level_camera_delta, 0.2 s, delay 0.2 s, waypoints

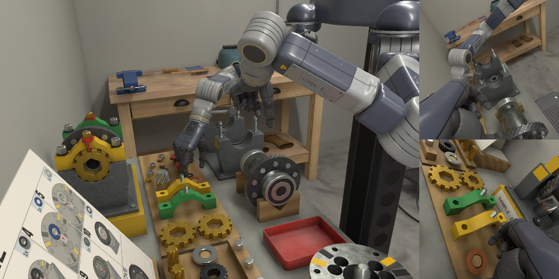R -68 456 859, 0 100 0, -59 0 -81, 38, tips 15 10 124, 15 83 125, 6 44 74, -10 40 66, -21 39 60. L 111 250 712, 23 96 14, 31 7 -95, 25, tips 15 -19 125, 15 -74 125, 7 -43 74, -10 -40 66, -21 -39 59. Base. Camera 505, -2 39 92, 100 5 0

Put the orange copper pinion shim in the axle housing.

R501527499500500500499t500500500i500500500m501500500r500499500l500500500 L500500500500500500499t500500500i500500500m500500500r500500500l500500500 B500500500
